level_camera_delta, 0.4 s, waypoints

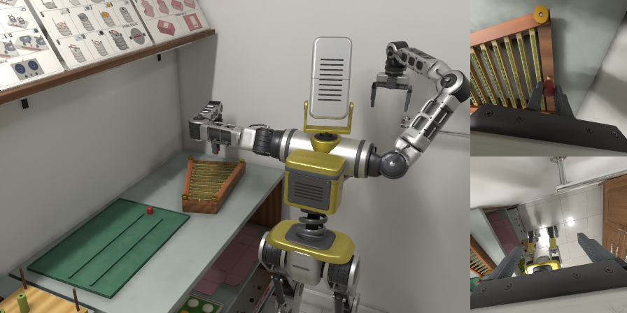R 578 526 1575, 0 100 0, 90 0 -44, 110. L -99 844 1897, 0 100 0, 44 0 90, 22. Base. Camera 960, 0 42 91, 100 1 0

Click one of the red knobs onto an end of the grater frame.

L501525499500500500478
